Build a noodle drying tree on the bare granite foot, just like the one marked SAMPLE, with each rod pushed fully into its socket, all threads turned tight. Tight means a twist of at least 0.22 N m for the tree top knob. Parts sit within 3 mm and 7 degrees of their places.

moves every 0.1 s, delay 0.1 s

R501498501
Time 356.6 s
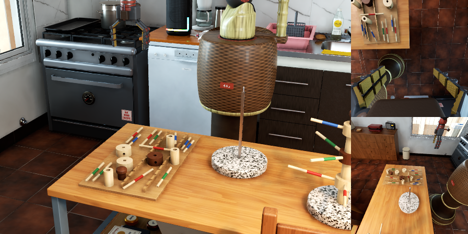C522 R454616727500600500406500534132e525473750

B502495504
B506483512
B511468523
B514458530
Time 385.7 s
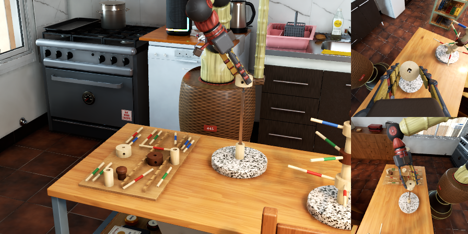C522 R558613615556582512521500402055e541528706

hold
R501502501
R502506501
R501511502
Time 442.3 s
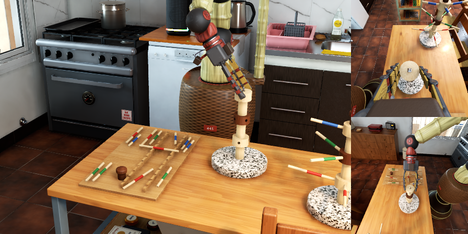C522 R559626616555582482469500405057e542523720

R499499501500500500519
hold
hold
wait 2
R500498502
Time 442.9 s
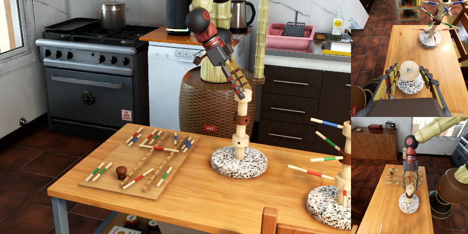C522 R558626615555582482469500405060e542523720

hold
hold
R498498501
R493496503
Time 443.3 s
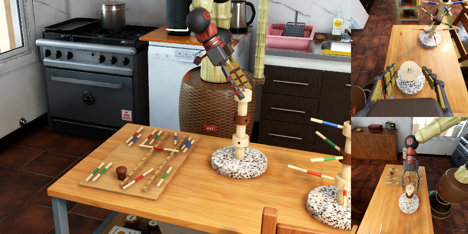C522 R559626616555582482469500405076e542523720

R486492505
R474486508500500501500
R463481509
R454476503501499503500
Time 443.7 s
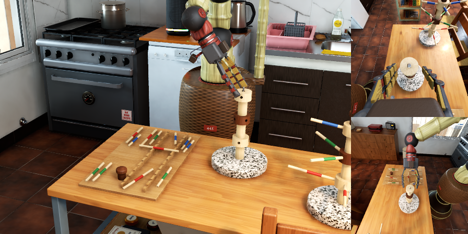C522 R555625617555582482469500405076e541522721

R450476494502498506497
R448479486503497508500
R448486482503497509500
R448499482502497509500
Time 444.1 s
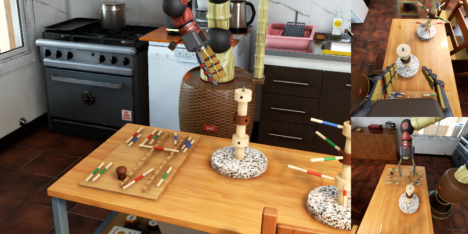C522 R536615616550585485471500404076e535522719

R450512483501496510500
R452525484501496510496
R456532484501497510495
R458537485501498509500
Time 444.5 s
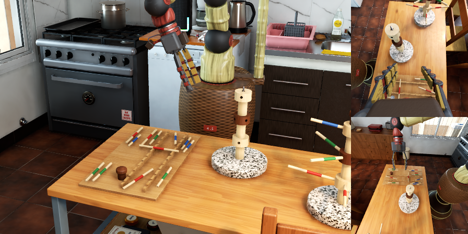C522 R515617609540591490477500403072e527529708

R458536485501497509500
R458536485500497510500
R458536485500497510496
R458536485500497510500
